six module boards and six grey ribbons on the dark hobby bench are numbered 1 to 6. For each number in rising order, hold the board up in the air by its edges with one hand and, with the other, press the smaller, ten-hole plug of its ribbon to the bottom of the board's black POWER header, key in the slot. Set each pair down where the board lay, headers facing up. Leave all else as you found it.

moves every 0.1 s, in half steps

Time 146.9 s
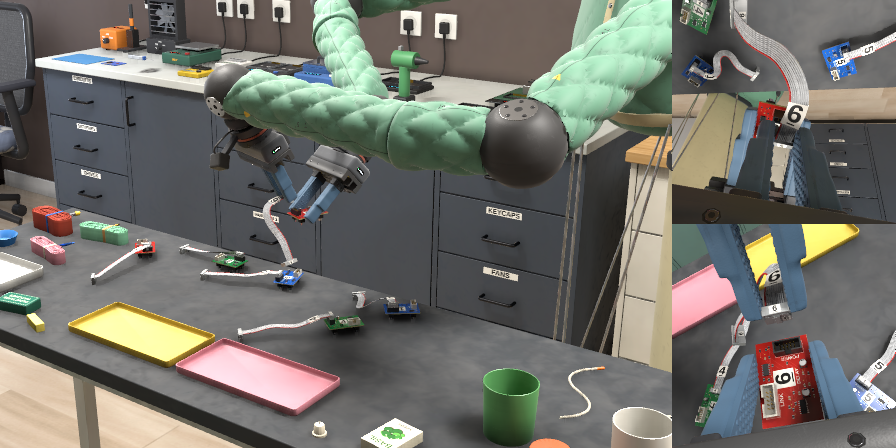C520 R482640649439567458443500582039e503563791 L478631647538589526444500583016e562583561

L514510510
L508506509
hold
hold
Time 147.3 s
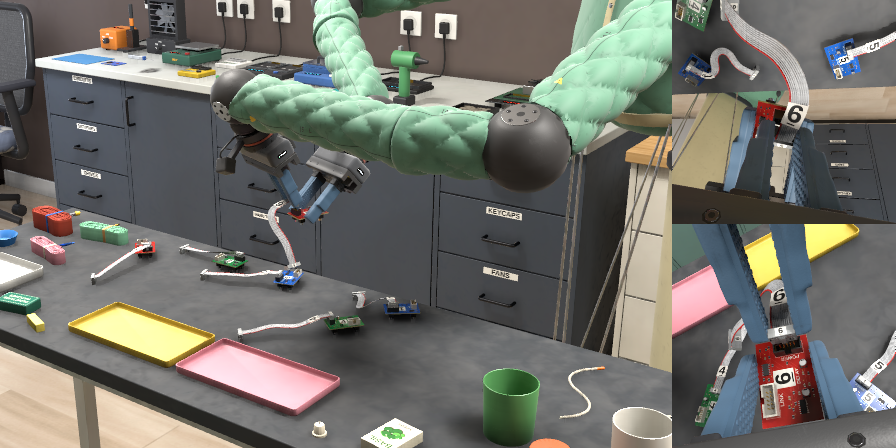C520 R482640649439567458443500582039e503563791 L480633648538589525444500583016e563584561

hold
hold
hold
L504496499
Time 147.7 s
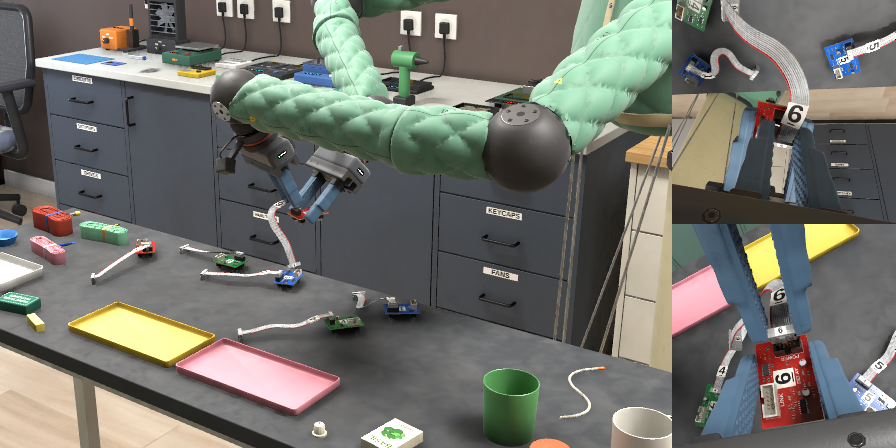C520 R482640649439567458443500582039e503563791 L480633648538589525444500583016e563584561

hold
hold
hold
hold
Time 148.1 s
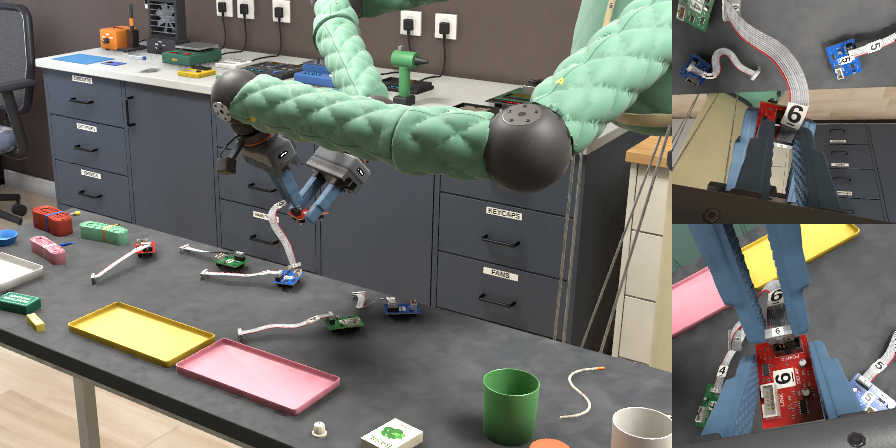C520 R482640649439567458443500582039e503563791 L480633648538589525444500583016e563584561

L502500506504498492500
L502502506509498484500
L502502506508500487500
L502498503
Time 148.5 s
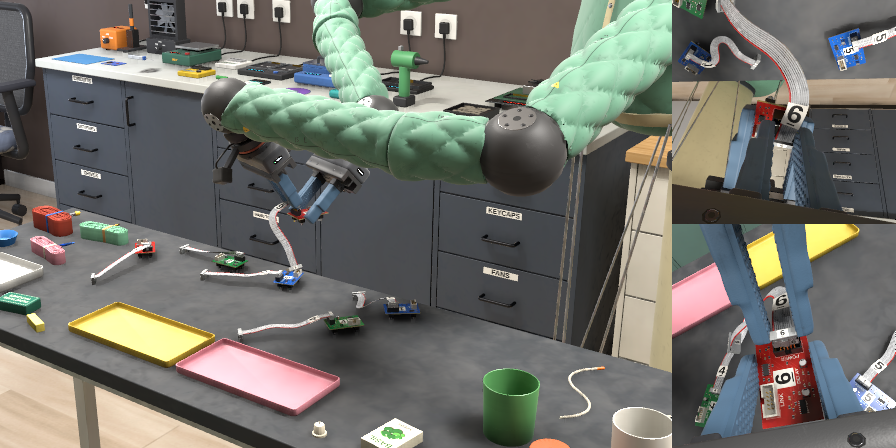C520 R482640649439567458443500582039e503563791 L480634649545584530444500583016e562586563

hold
hold
hold
hold
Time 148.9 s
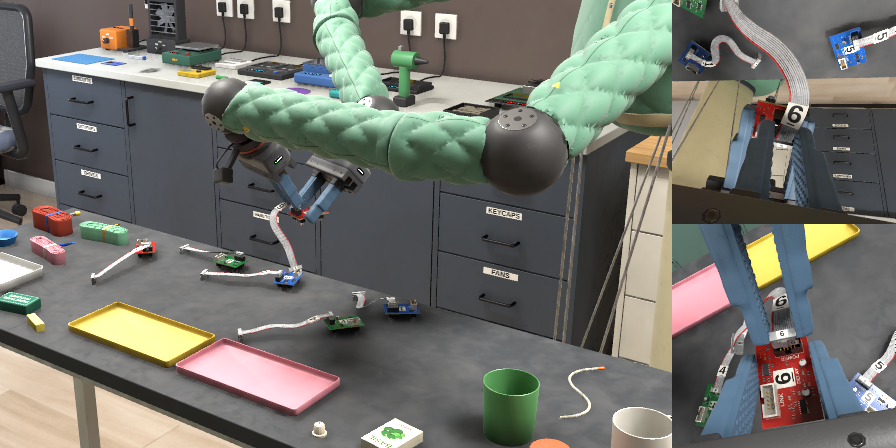C520 R482640649439567458443500582039e503563791 L480634649545584530444500583016e562586563

hold
hold
hold
hold
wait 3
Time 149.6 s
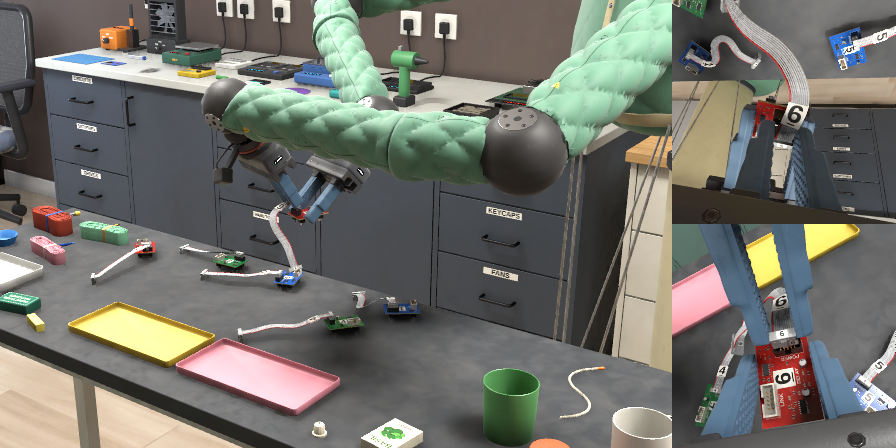C520 R482640649439567458443500582039e503563791 L480634649545584530444500583016e562586563

L501498502
hold
L501500502
hold
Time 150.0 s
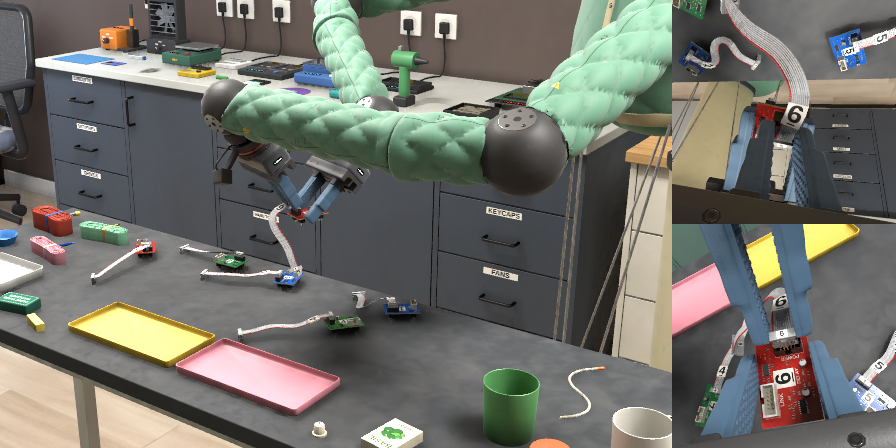C520 R482640649439567458443500582039e503563791 L480634648545584530444500583016e562586563

L502500503
L502502503
L501506502499500498500
L501508502
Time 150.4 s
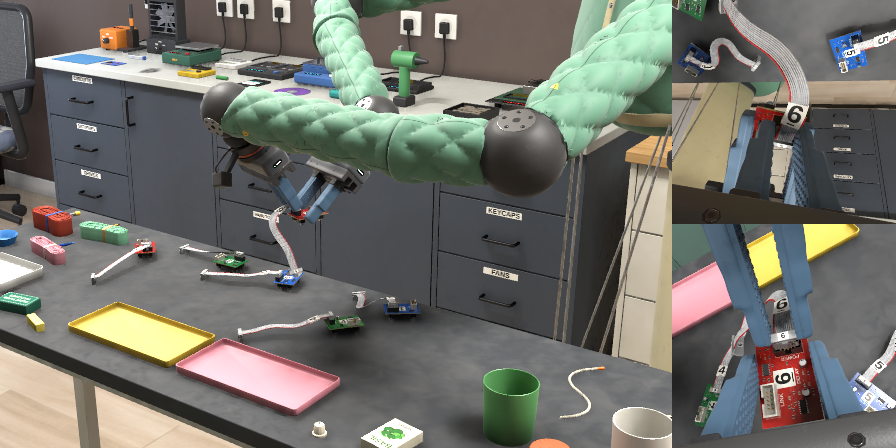C520 R482641649439568458443500582039e503563791 L480636648545584530444501583016e562587563

L501512502
L504516502
L504518502
L504520502
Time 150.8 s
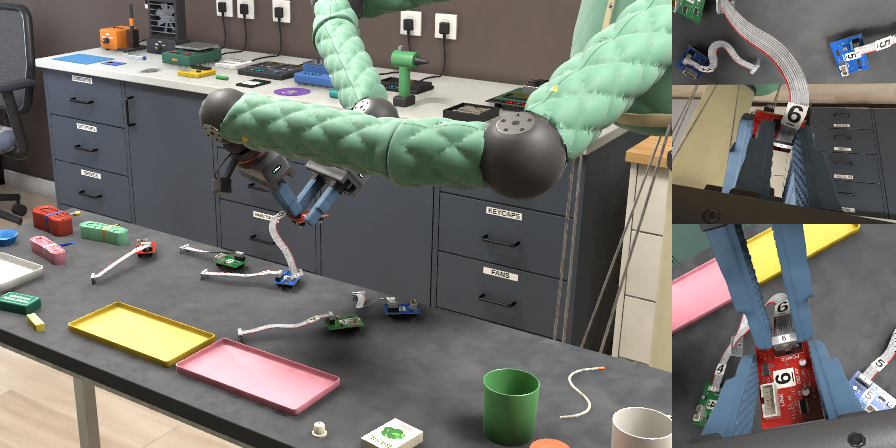C520 R482642649440568459443500582039e503563790 L480638648546584530444501583016e562588564

L504520502
hold
R502486503
L505502504
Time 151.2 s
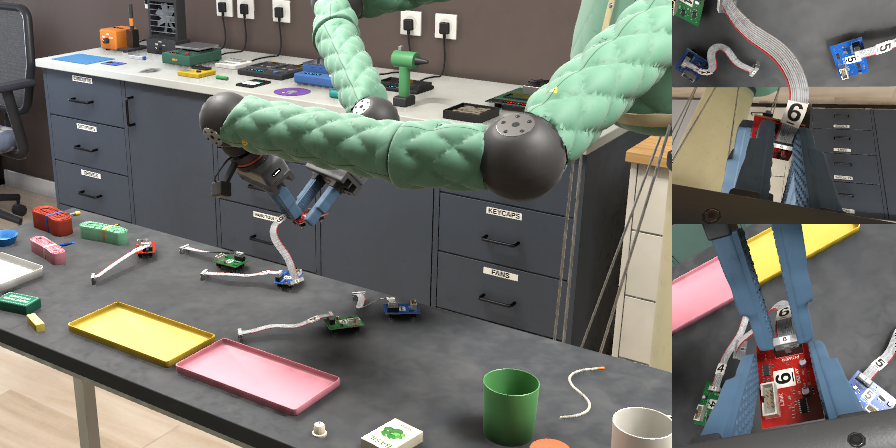C520 R482641649440568458443500582039e503563791 L479639648546584530444501583016e562588564

L505492504
L505486504
L505484504
L503488505
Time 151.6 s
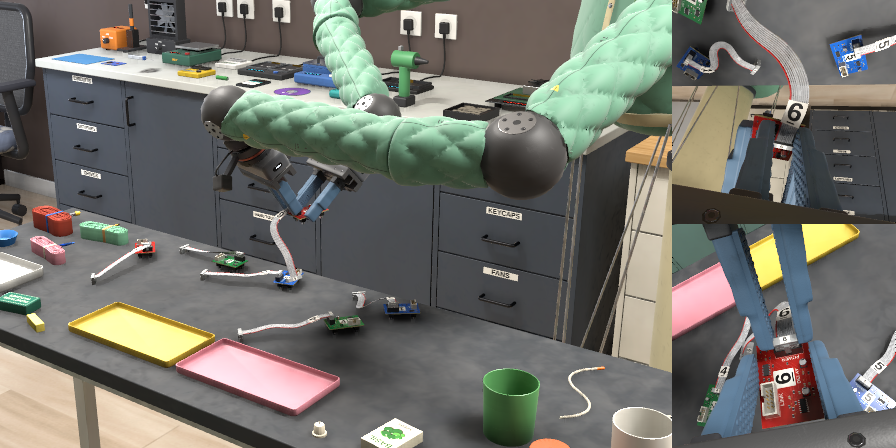C520 R482639649439567458443500582039e503563791 L480637648545584530444501583016e562587564

hold
hold
L502496503500500500500
hold
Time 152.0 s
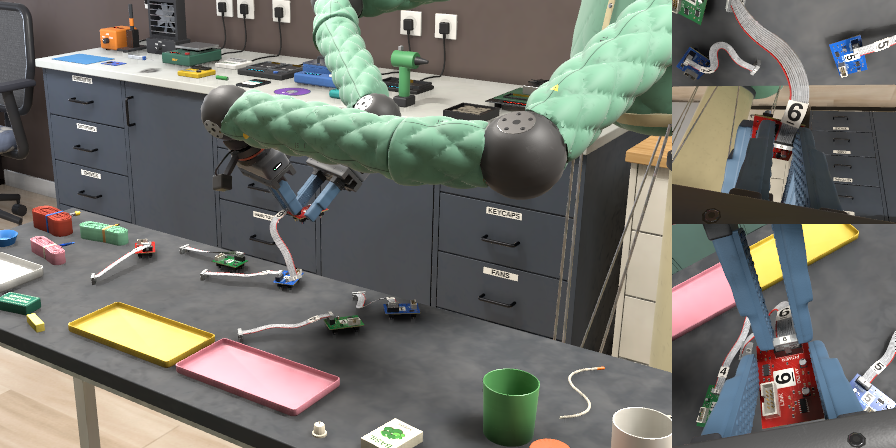C520 R482639649439567458443500582039e503563791 L479637648545585529444501583016e562587564

L504496502
hold
L502496503500500500500
L502496503
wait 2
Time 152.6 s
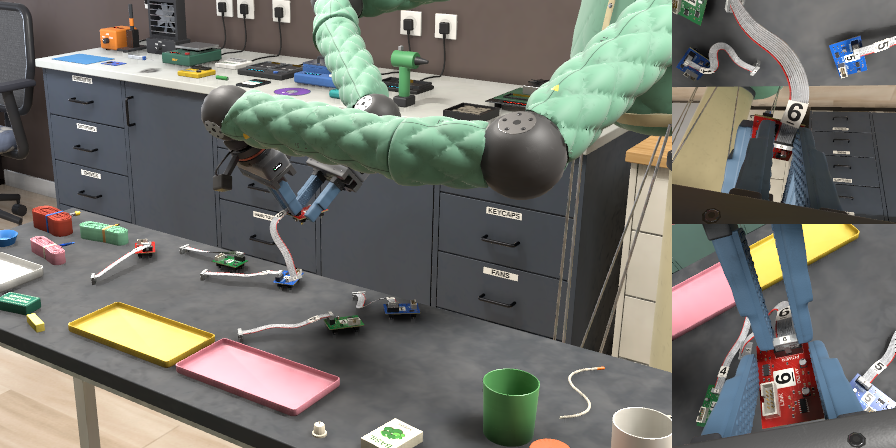C520 R482640649439567458443500582039e503563791 L479637648544585529444501583016e562587564

L504496502500500500510
L504496502500500500509
hold
hold
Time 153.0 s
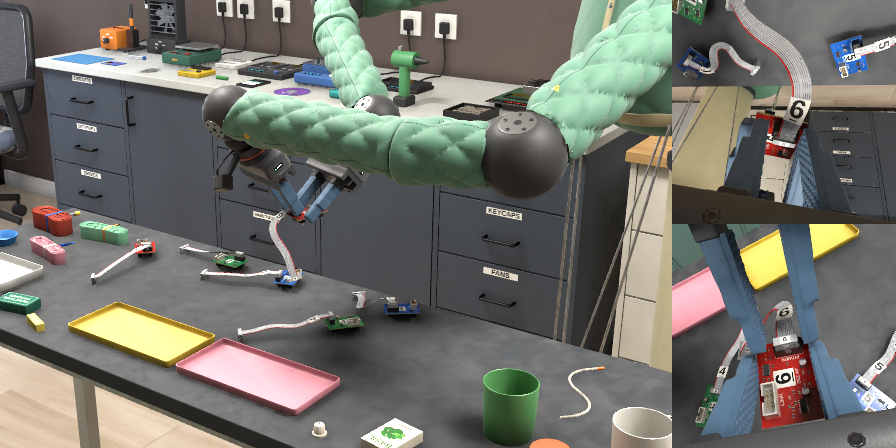C520 R482640649439567458443500582039e503563791 L480637648544585529444501583025e562588563

hold
R515504511
R532512522
R540514512499514503500
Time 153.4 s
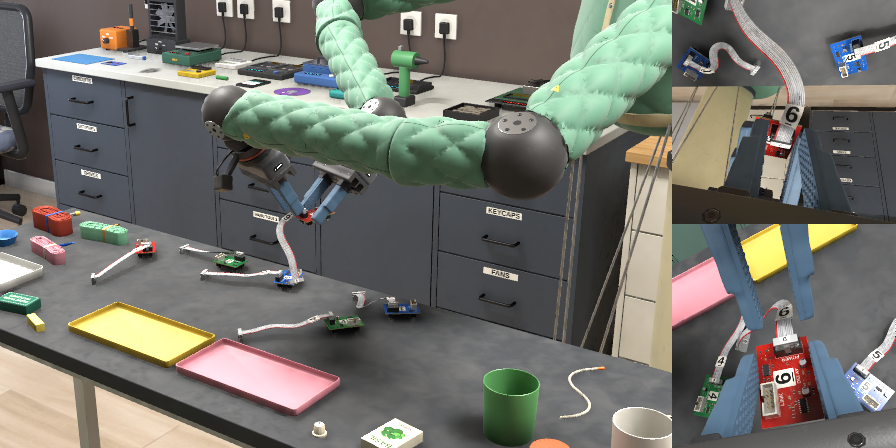C520 R486642651438567459445500583039e504565793 L480637648544585529444501583025e562588563

R536512485499536506500e503552434
R529508454499556506500e504564378
R522506434500568507500e513574346
R519514439500564507500e516552346 L502498499
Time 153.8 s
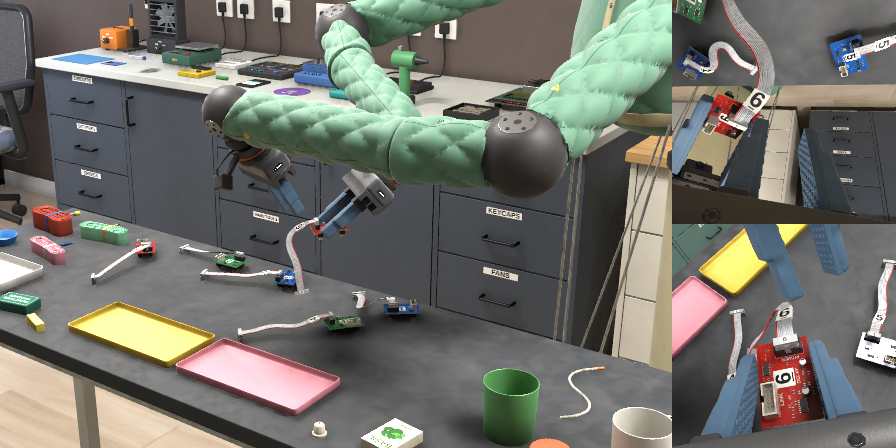C520 R492645641424564488483500599039e506578771 L480637648545585529444501583025e562588564

R514524461500550507500e509510372
R508536494499532506500e499478418
R500550522e493464461 L501496509
R494560538e490456478
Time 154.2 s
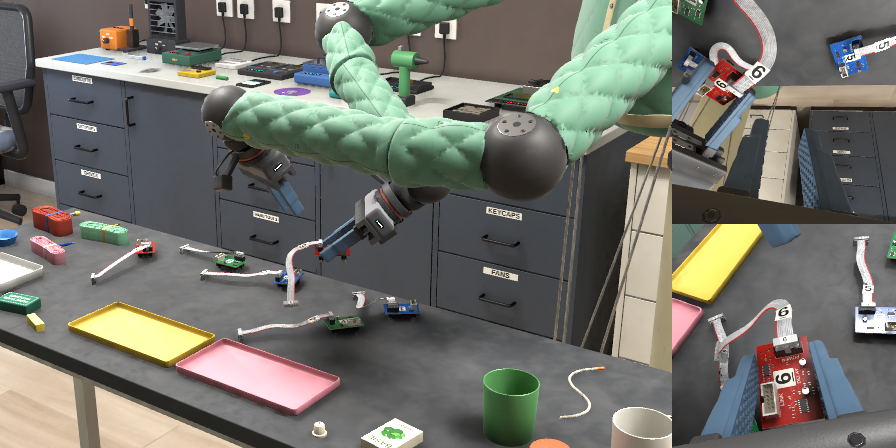C520 R492655640421561502503500600039e506575752 L480637648544585529444501583025e562587564

R494560541e494472487
R493560536e501502497
R497560534e507528510 L502496499
R497556531e508532512
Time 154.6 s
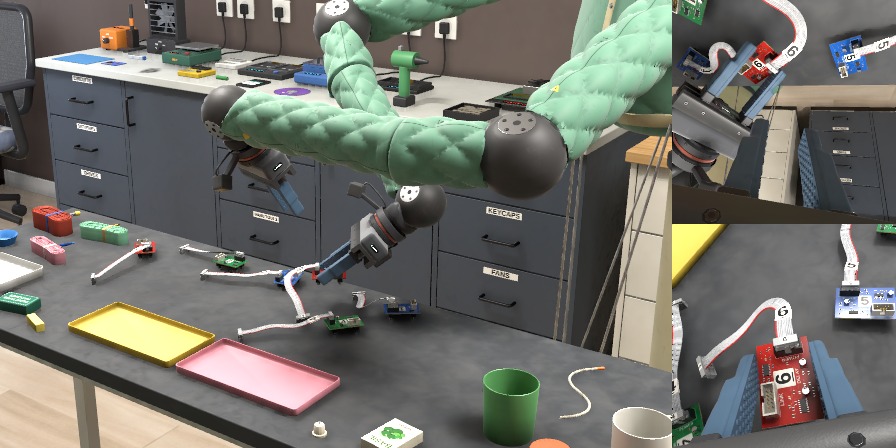C520 R491669648421562502503500600039e505573753 L480637648544585529444501583025e562588564

R498550526
R499542520
R500532517
R501520512
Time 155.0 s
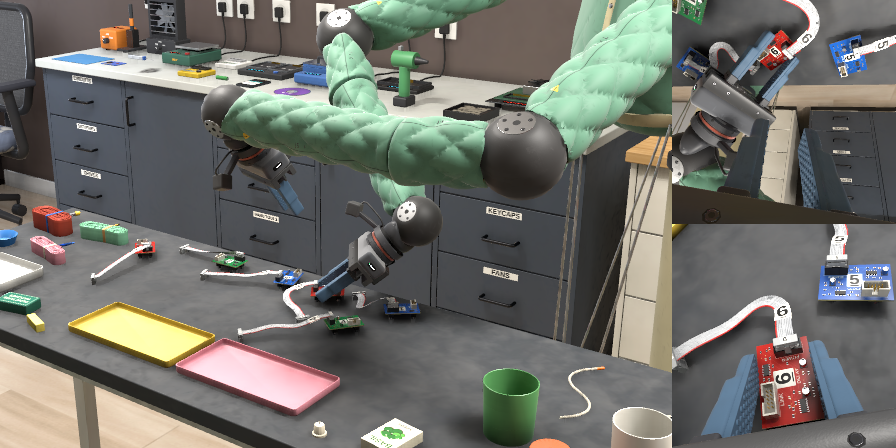C520 R490678652421562502503500600039e506578755 L479637648544585529444501583025e562587564

R500506507500500500513
L503498501
hold
hold
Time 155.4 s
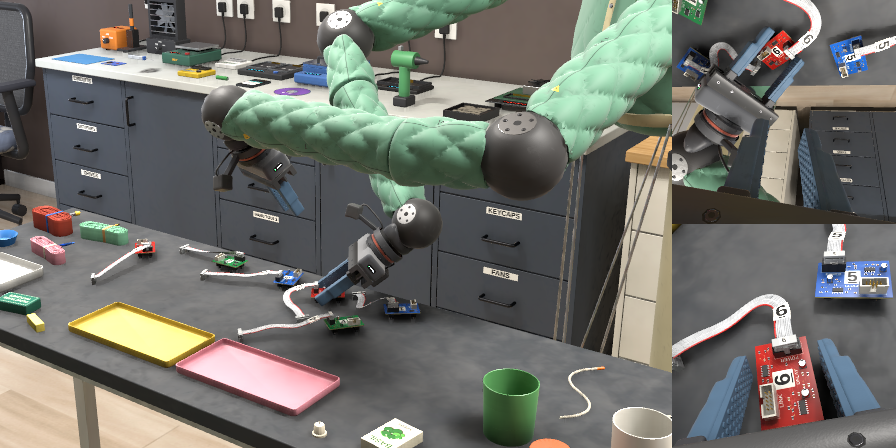C520 R490678652421562502503500600052e507579755 L480637648544585529444501583025e562588564

hold
L502496503
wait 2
R523482501
R543464502
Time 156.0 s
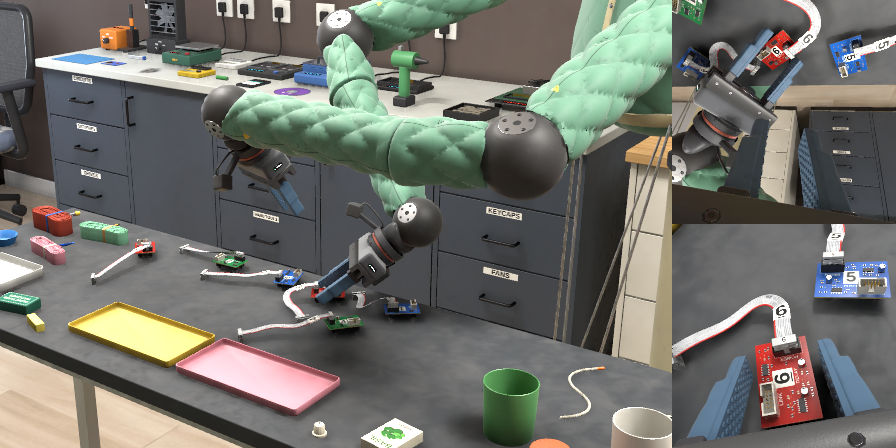C520 R491677652421562502503500600052e506578755 L480637648544585529444501583025e562588564

R549442508e493478500
R546426517500502500520e488466508
R541414528e484452519
R531408535e478418510
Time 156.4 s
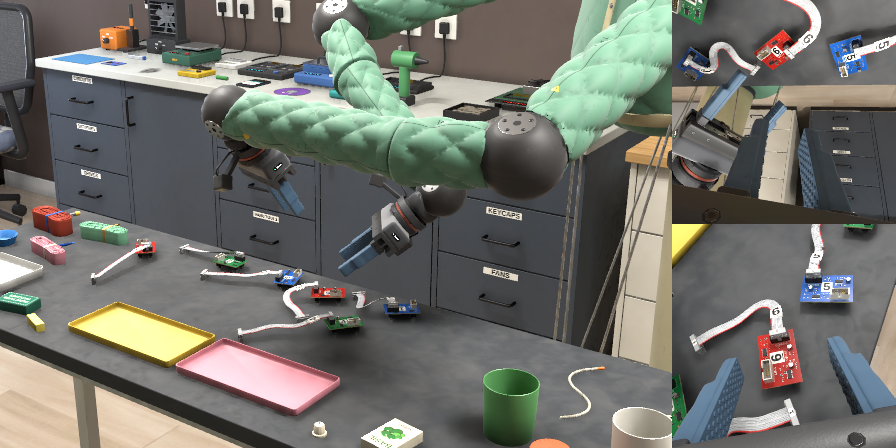C520 R501662655422562503503500600072e504570758 L480637648544585529444501583025e562588564

R525414533e480416509
R521426527e487442513
R512460518
R503484508
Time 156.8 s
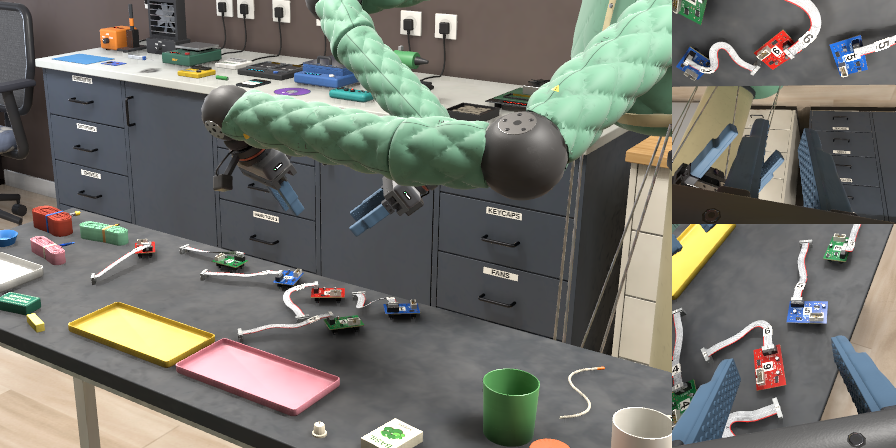C520 R505648661422562503503500600072e501557761 L480637648544585529444501583025e562588564

hold
hold
hold
hold
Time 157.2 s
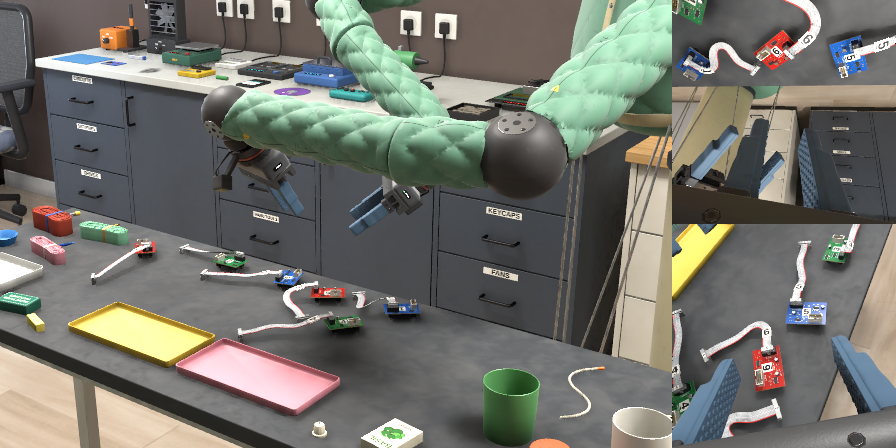C520 R505648661422562503503500600072e501557761 L480637648544585529444501583025e562588564

hold
hold
hold
hold
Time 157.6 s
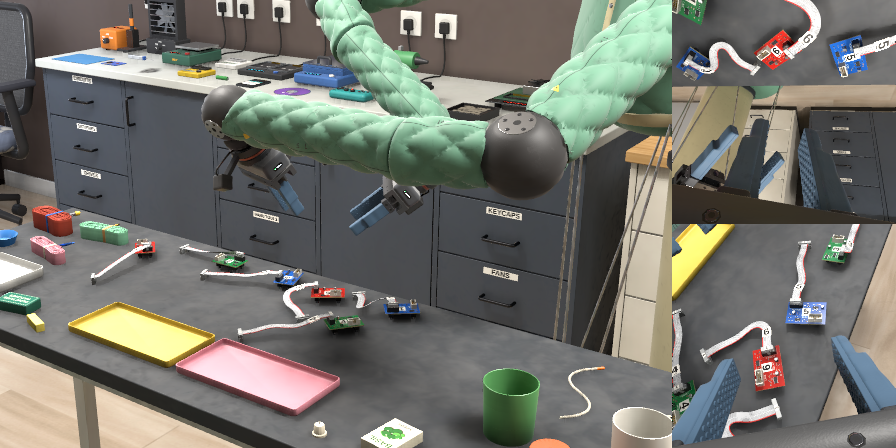C520 R505648661422562503503500600072e501557761 L480637648544585529444501583025e562587564

hold
hold
hold
hold
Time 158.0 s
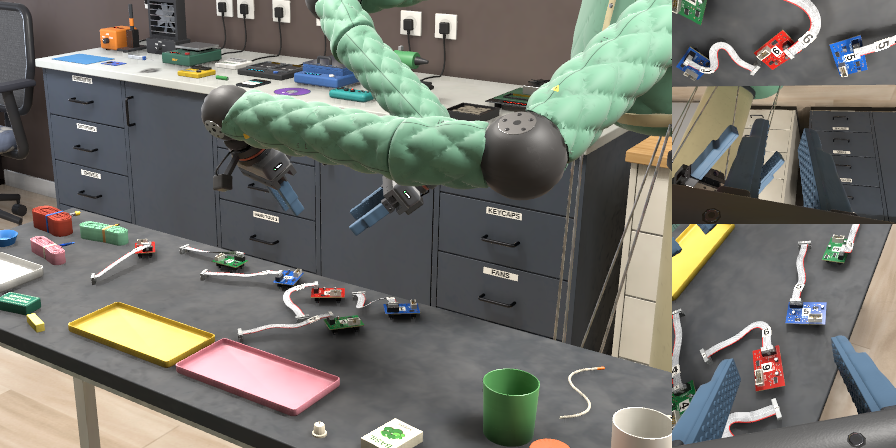C520 R505648661422562503503500600072e501557761 L480637648544585529444501583025e562587564

done
